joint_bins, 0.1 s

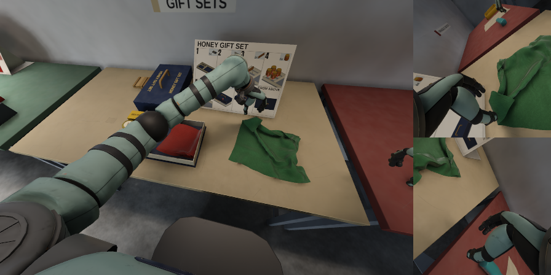R joints -14 94 22 123 88 -79 53, 411 -455 131, -12 -28 -95, 99 3 -14, 44, tips 12 11 105, 18 67 105, 4 67 105. L joints 76 18 -38 70 87 -87 13, 592 -59 118, 0 0 -100, -44 90 0, 45, tips 13 -11 105, 17 -68 105, 3 -68 105. Torso joints 200. Base. Camera 163 16 510, 56 16 -82, 22 -97 -4

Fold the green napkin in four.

149 105 110 134 123 115 132 140 128 128 128 128 128 128 128 128 128 126 127 128 126 127 130 126 141 128 128 128 128 128 128 128 128 128 131 128 128 128
